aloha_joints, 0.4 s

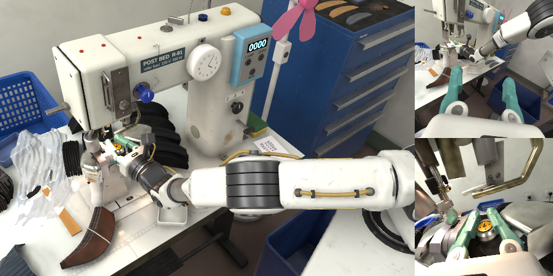R joints -41 89 -37 73 50 -57 -169, 680 -81 157, 99 -11 10, -11 -99 0, 12. L joints 113 86 62 129 1 50 60, 339 208 245, 40 -91 -7, -92 -40 -3, 72. Torso joints 691. Camera 157 343 800, 38 -62 -68, -81 -58 8
[1.971, 1.493, 1.089, 2.255, 0.019, 0.876, 1.050, 1.00, -0.717, 1.551, -0.640, 1.272, 0.872, -0.989, -2.948, 0.17, 0.691]

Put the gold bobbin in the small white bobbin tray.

[1.973, 1.492, 1.090, 2.257, 0.019, 0.877, 1.050, 1.00, -0.731, 1.519, -0.647, 1.313, 0.857, -0.985, -2.932, 0.12, 0.691]
